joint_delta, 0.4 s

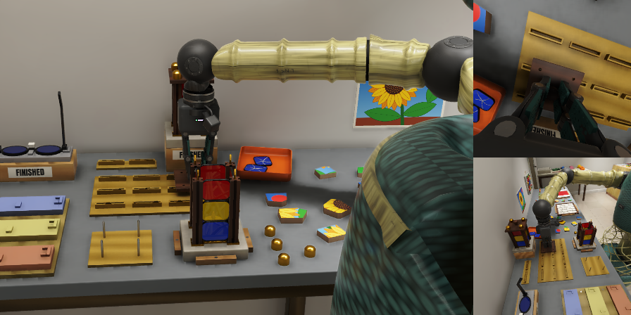R joints 100 3 81 73 102 85 -109, 787 226 847, 0 0 -100, 3 100 0, 18. Torso joints 481. Base. Camera -481 383 1426, 90 -17 -40, -17 -98 3

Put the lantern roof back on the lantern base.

R524502514503517521502492 B500500500
